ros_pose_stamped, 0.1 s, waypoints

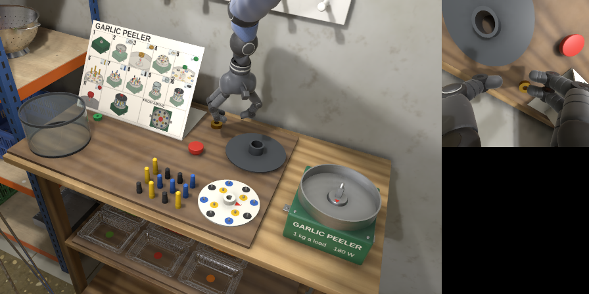R 851 -60 91, 4 8 -100, -84 54 1, 46, tips 0 -35 159, 15 33 160, -15 33 160. Camera 114 -702 752, 57 53 -63, 72 -69 7
pose: {position: {x: 0.8511, y: -0.0598, z: 0.0914}, orientation: {x: -0.477, y: 0.878, z: 0.024, w: 0.036}}
gripper: {position: 0.0456}
thumb: {thumb_x: 0.0000, thumb_y: -0.0348, thumb_z: 0.1589}
index: {index_x: 0.0152, index_y: 0.0332, index_z: 0.1597}
middle: {middle_x: -0.0152, middle_y: 0.0333, middle_z: 0.1597}

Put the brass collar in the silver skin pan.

pose: {position: {x: 0.8558, y: -0.0183, z: 0.0787}, orientation: {x: -0.498, y: 0.866, z: 0.025, w: 0.037}}
gripper: {position: 0.0453}
thumb: {thumb_x: 0.0000, thumb_y: -0.0349, thumb_z: 0.1588}
index: {index_x: 0.0152, index_y: 0.0333, index_z: 0.1606}
middle: {middle_x: -0.0152, middle_y: 0.0331, middle_z: 0.1605}
